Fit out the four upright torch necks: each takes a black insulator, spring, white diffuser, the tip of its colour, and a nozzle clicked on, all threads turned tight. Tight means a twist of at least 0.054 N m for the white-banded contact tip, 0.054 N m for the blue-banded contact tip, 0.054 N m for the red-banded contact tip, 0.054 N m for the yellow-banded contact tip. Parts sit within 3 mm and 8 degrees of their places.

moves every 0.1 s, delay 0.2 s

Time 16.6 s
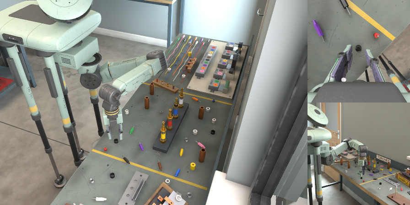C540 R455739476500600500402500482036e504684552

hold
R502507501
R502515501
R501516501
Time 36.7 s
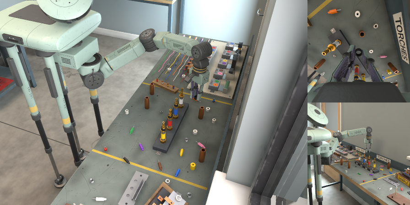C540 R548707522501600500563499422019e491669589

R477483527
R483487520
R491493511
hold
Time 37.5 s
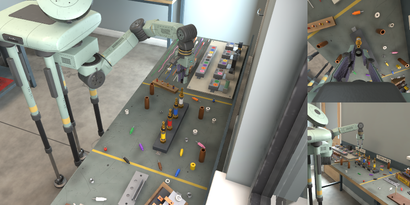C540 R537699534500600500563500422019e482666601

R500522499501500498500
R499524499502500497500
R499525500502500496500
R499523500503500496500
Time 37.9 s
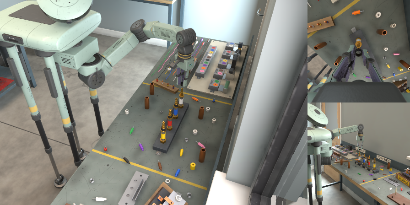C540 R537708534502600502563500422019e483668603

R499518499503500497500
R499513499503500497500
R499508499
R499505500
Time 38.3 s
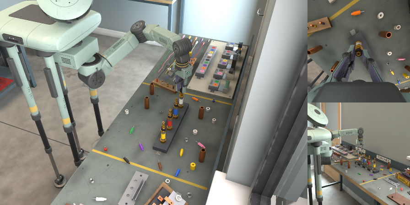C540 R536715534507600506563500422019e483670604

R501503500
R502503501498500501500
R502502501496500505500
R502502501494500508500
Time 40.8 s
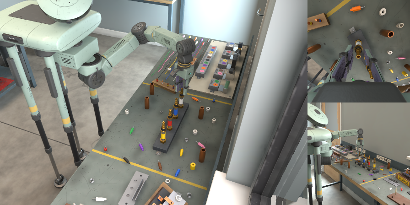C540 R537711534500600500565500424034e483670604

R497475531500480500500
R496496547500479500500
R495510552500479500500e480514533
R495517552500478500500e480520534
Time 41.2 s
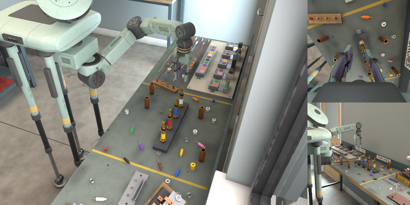C540 R535700549501600500585499448034e475664609

R495520552500479501500
R494519553501479501500
R495518551501479500500
R495519552500478500500
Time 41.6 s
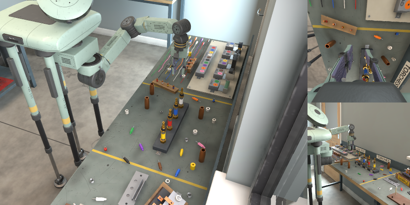C540 R532708571500600500598500478034e465671622

R495519552500479500500
R495519553501479501500
R495518551500479500500
R495519552500478500500
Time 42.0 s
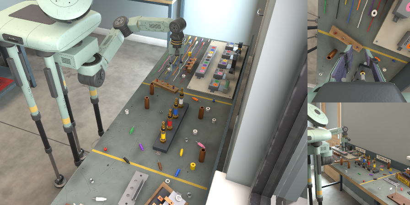C540 R530717594500600500600500510034e452676632

R494519552500479500500
R495519552501479500500
R495518551501479500500
R495518551501479500500
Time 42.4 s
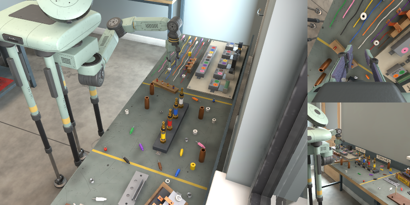C540 R528724614500600499593500537034e442680637

R495518551500479500500
R495519552500479500500
R495519550501480500500e490500502
R495519543501484500500e492498501
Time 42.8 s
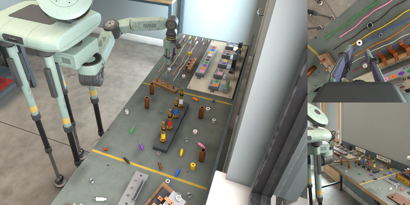C540 R526732636500600499577501564034e436684640

R496519531501489500500
R498516518501494500500
hold
R500501501
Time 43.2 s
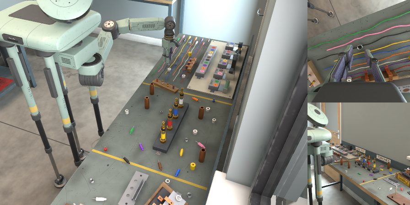C540 R524740650500600500564500577034e434685641

hold
hold
R500506499
R500512499
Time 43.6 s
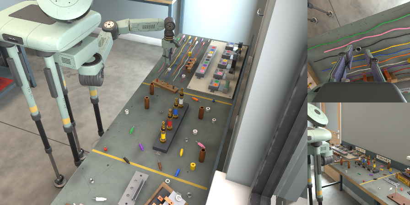C540 R524740650500600500564500577034e434685641

R500514500
R500512500500500500478
R500507499
R500504499
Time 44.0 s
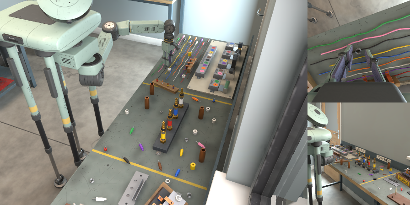C540 R524745650500600500564500577033e434687641

R500501500
hold
hold
R500485500
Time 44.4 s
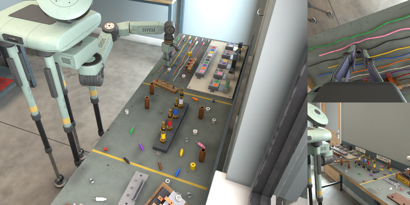C540 R524746650500600500564500577017e434688642

R500468499
R501455493
R502452484
R504462469500500500500
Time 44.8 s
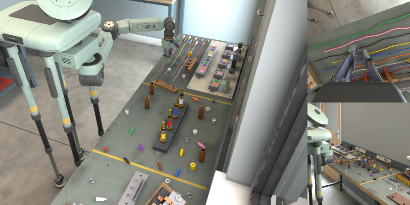C540 R524732648500600500564500577017e434682640

R505475455
R506483447
R505486445e513500497
R505488445e516503497
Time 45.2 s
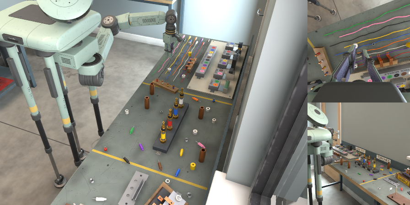C540 R526722632500600501564499577017e437675637

R506488446
R506487446e521498492
R506487445e525504493
R506488445
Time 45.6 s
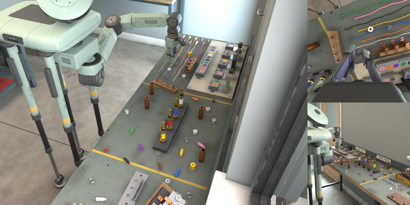C540 R529715605500600501564499577017e444674634

R506487445
R505487445e528494483
R505487445e531501483
R506487445e532499480
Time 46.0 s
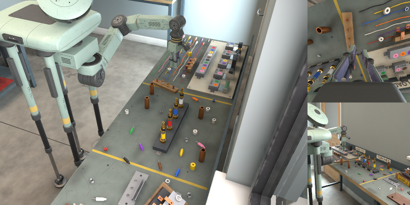C540 R531710581500600501564500577017e456672628

R506487446e529491475
R506487445
R506487444
R506487445
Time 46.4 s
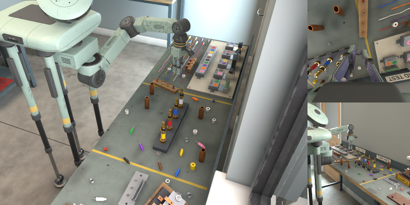C540 R534704558500600501564500577017e469669618

R505488447
R504490457
R503493469
R502497484
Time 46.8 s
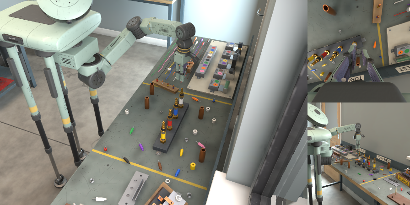C540 R536699537500600501564500577017e479664603

hold
hold
hold
hold
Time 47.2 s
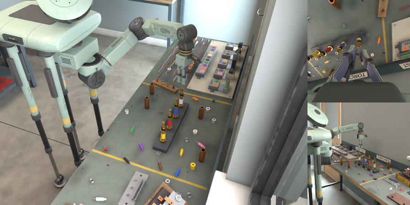C540 R537699534500600500564500577017e481663601

hold
R500507500499500499500
R501515500498500498500
R500521501497500497500
R499525501497500496500e500520517
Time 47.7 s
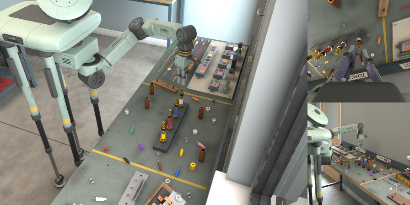C540 R537703534502600498564500577017e481665602

R498523501496500495500e502527519
R499520502495500495500e499524519
R499513502
R499508500499500499500
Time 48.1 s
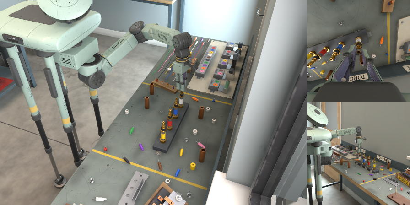C540 R536712535508599493564500577017e480674610

R501505499
R503502498502500502500
R503502498505500506500
R502502498507500508500
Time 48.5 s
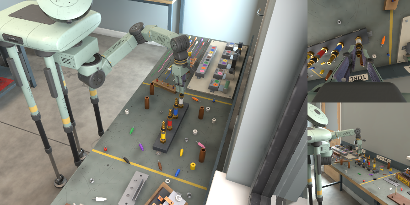C540 R536714535508599493564500577017e481675610

R501501499505500505500
R501500499
hold
hold
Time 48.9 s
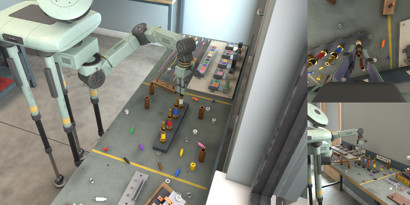C540 R537715535500600500564500577017e484674605

R500502500
R500505500
R500505500
R500503500
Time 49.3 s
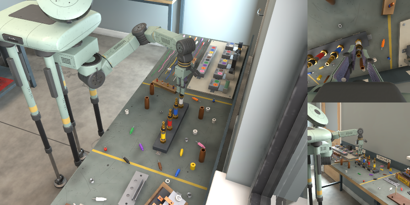C540 R537716535500600500564500577017e484674605

hold
hold
hold
R500500500500500500510
R500500500500500500507
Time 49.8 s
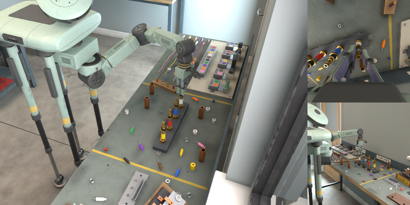C540 R537717535500600500564500577017e484674606

hold
hold
R500495500500500500510
R500487500
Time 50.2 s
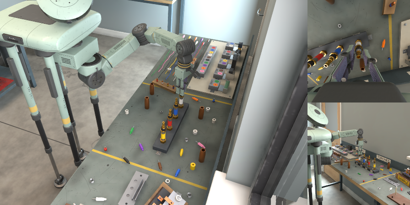C540 R537717535500600500564500577024e484674606

R500478500
R500472500
R500472499
R500478500
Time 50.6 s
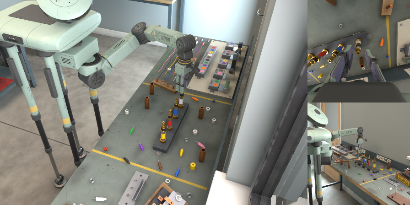C540 R537708535500600500564500577034e483671604

R500486500
hold
hold
hold
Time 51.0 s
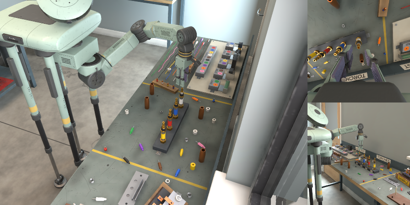C540 R537701535500600500564500577034e483668602

hold
B500500499
B503497492
B507491479
B511485463
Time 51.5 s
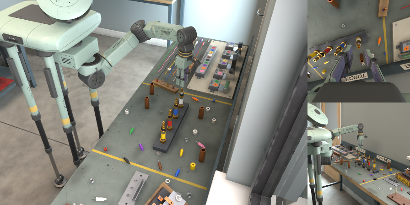C540 R537701533500600500564500577034e483668601

B515479449
B518475440
B520472433
B520471431
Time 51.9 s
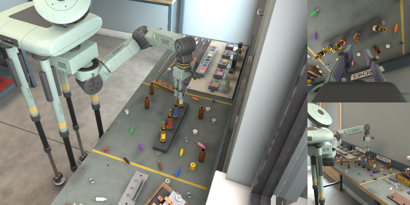C540 R531702500500600500574500567034e487668574

B519472432
B518474436
B515478446
B512482457
